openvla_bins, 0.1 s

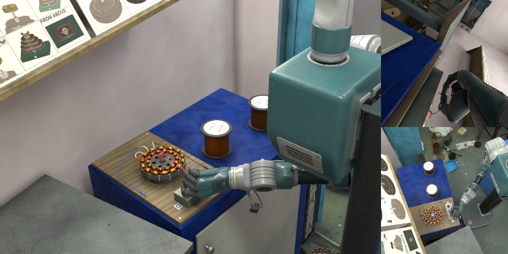R -15 146 1405, -70 -20 68, -70 40 -60, 0, tips 18 38 106, 21 52 108, 7 45 62, -10 43 56, -22 42 51. Base. Camera 969, -5 -83 -56

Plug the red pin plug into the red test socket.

127 127 126 129 126 131 2 128 128 128 128 128 128 128 128 128 128 128 128 128 128 128 128 128 128
